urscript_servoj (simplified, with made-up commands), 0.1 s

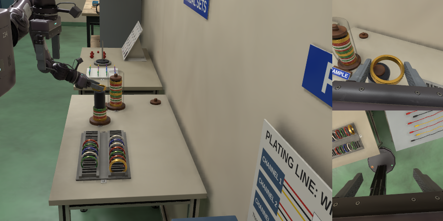R joints -16 147 60 117 -80 60 162, 348 -140 548, 0 0 -100, 0 -100 0, 110. L joints 39 108 -117 107 50 -19 -82, 315 628 200, 80 41 -44, 47 -88 2, 70. Torso joints 921. Base. Camera 736 -1193 858, -4 92 -39, 100 6 5
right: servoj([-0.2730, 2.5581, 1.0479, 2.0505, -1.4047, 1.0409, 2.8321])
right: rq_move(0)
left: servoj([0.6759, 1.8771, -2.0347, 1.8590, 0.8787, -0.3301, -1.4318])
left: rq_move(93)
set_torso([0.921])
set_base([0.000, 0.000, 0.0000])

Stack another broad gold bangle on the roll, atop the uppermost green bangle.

right: servoj([-0.2719, 2.5564, 1.0475, 2.0522, -1.4055, 1.0410, 2.8315])
left: servoj([0.6685, 1.8413, -2.0623, 1.7704, 0.9330, -0.2972, -1.4106])
left: rq_move(111)
set_base([0.000, 0.000, -0.0001])
